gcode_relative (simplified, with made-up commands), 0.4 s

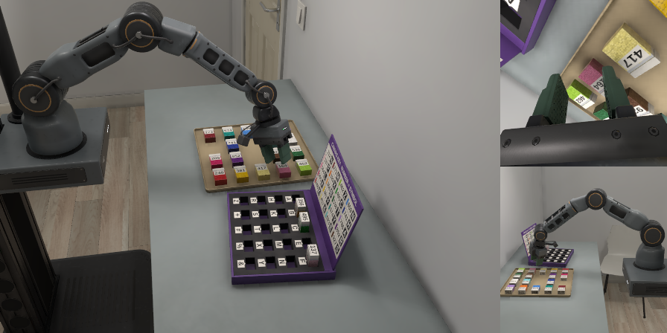R 657 -122 74, 22 -28 -93, -66 66 -36, 43. Base. Camera 383 -1138 804, 15 79 -59, 98 -18 2

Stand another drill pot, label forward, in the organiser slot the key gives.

G91 G1 X7.5 Y62.3 Z-0.2 A-8.3 B10.7 C9.8 S43.3
